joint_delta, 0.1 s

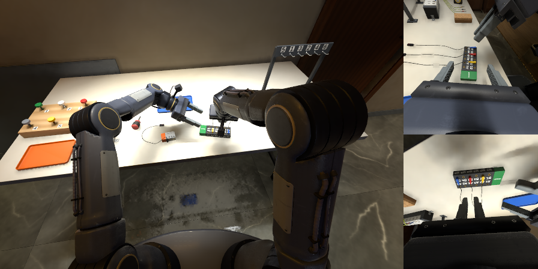R joints -45 39 -35 94 -19 31 37, 582 -107 111, 50 -7 -86, 14 99 0, 14. L joints 0 62 7 53 35 75 74, 614 -4 96, -12 -86 -50, -99 14 0, 80. Torso joints 422. Camera 51 -2 632, 65 -2 -76, -3 -100 0

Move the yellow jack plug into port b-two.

R503490500500498506493500 L502496500493499511504500
